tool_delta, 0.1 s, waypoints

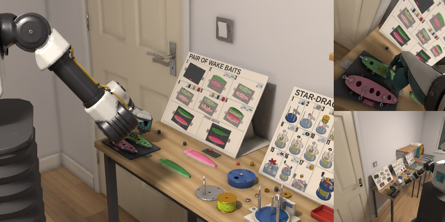R -116 803 1734, 0 100 0, 79 0 61, 2, tips 18 34 106, 19 56 108, 7 45 65, -10 42 58, -21 41 53. Base. Camera 837, -1 38 93, 100 2 0

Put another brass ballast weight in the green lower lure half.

R502501502500500500498t500503498i501497498m500500499r500500500l500500500 B500500500
